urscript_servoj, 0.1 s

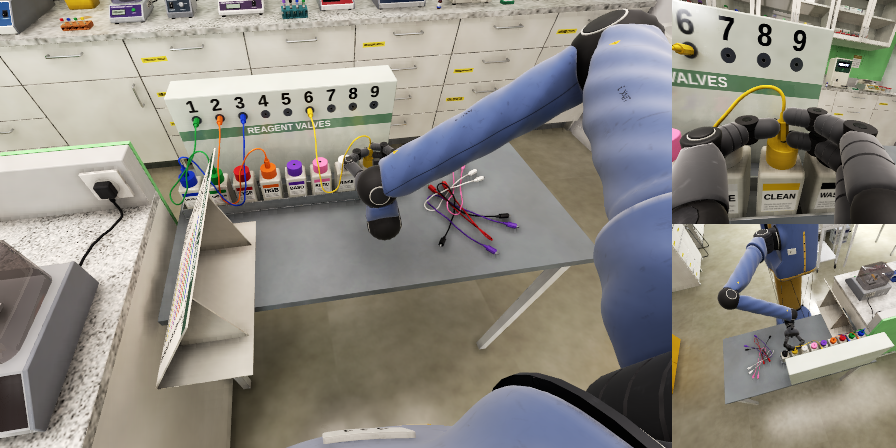R joints 92 39 -131 120 -66 -109 -81, 810 -299 959, 98 -20 2, -20 -98 5, 5, tips 0 -16 158, 15 8 160, -15 14 160. Torso joints 697. Base. Camera 129 -25 1508, 62 -16 -77, -25 -97 0
servoj([1.6131, 0.6866, -2.2899, 2.0901, -1.1587, -1.8980, -1.4118])
rq_move(247)
set_thumb([0.000, -0.016, 0.158])
set_index([0.015, 0.008, 0.160])
set_middle([-0.015, 0.014, 0.160])
set_torso([0.697])
set_base([0.000, 0.000, 0.0000])

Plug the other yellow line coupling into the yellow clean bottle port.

servoj([1.6023, 0.6798, -2.2924, 2.0781, -1.1690, -1.8995, -1.4455])
rq_move(255)
set_thumb([0.000, -0.005, 0.152])
set_index([0.015, -0.001, 0.155])
set_middle([-0.015, 0.005, 0.155])
set_base([0.000, 0.000, 0.0001])
